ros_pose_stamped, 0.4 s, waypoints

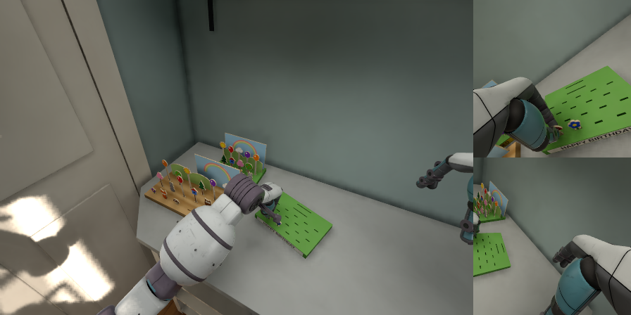R 546 -391 323, 0 0 -100, 100 0 0, 119, tips 21 -14 152, 30 130 154, 6 130 155. L 698 -41 57, 11 -4 -99, -88 46 -12, 0, tips 21 -49 152, 25 -67 154, 9 -56 78. Base. Head 7 37. Camera 187 11 684, 79 10 -61, 13 -99 0
right_pose: {position: {x: 0.5461, y: -0.3910, z: 0.3230}, orientation: {x: 0.707, y: 0.707, z: 0.000, w: 0.000}}
right_gripper: {position: 0.1190}
right_thumb: {thumb_x: 0.0213, thumb_y: -0.0135, thumb_z: 0.1519}
right_index: {index_x: 0.0300, index_y: 0.1296, index_z: 0.1536}
right_middle: {middle_x: 0.0057, middle_y: 0.1302, middle_z: 0.1545}
left_pose: {position: {x: 0.6983, y: -0.0405, z: 0.0571}, orientation: {x: -0.518, y: 0.853, z: -0.047, w: 0.036}}
left_gripper: {position: 0.0000}
left_thumb: {thumb_x: 0.0214, thumb_y: -0.0487, thumb_z: 0.1523}
left_index: {index_x: 0.0248, index_y: -0.0665, index_z: 0.1545}
left_middle: {middle_x: 0.0087, middle_y: -0.0555, middle_z: 0.0782}
base: {forward: 0.0000, left: 0.0000, turn_left: 0.000}
head: {pan: 0.127, tilt: 0.652}

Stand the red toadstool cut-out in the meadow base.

right_pose: {position: {x: 0.5460, y: -0.3910, z: 0.3230}, orientation: {x: 0.707, y: 0.707, z: 0.000, w: 0.000}}
left_pose: {position: {x: 0.6985, y: -0.0399, z: 0.0491}, orientation: {x: -0.522, y: 0.851, z: -0.047, w: 0.037}}
left_gripper: {position: 0.0003}
left_thumb: {thumb_x: 0.0224, thumb_y: -0.0582, thumb_z: 0.1493}
left_index: {index_x: 0.0266, index_y: -0.0554, index_z: 0.1504}
left_middle: {middle_x: 0.0087, middle_y: -0.0555, middle_z: 0.0781}
